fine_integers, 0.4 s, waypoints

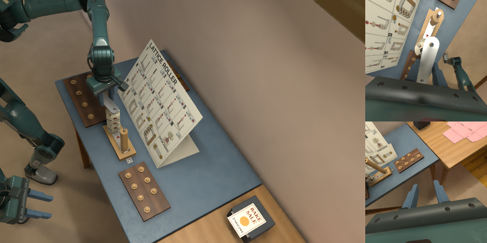R 540 -256 217, 61 35 -71, 50 -87 0, 39. L 487 160 213, 0 0 -100, -44 -90 0, 31. Base. Camera 904 -462 1131, -12 58 -81, 92 37 13
54038,-25574,21685,-26417,-7037,-10965,3884,48680,16022,21260,30609,-7063,-30,3123,0,0,0

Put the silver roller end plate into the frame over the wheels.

54032,-25588,21685,-26402,-7038,-10967,3884,51185,9774,19909,29831,-9940,-7,0,5,-6,-1
